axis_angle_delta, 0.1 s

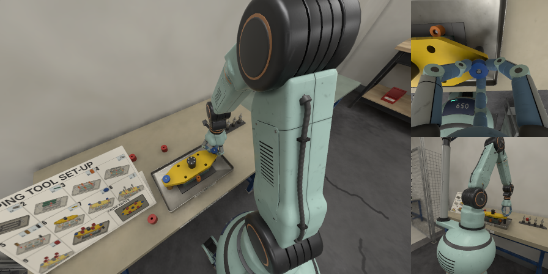R 350 -107 99, 1 0 -100, -53 -85 0, 23, tips 0 -21 145, 17 9 146, -14 12 146. Base. Camera 35 165 694, 53 -37 -77, -57 -82 0

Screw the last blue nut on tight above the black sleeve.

position: 0.0 0.2 0.0; rotation: 0.00 0.00 -1.00 25.0; gripper: 0.8; thumb: 0.0 2.7 -1.5; index: -3.4 -1.9 -2.7; middle: 3.2 -2.4 -2.9
base: 0.0 0.0 0.0
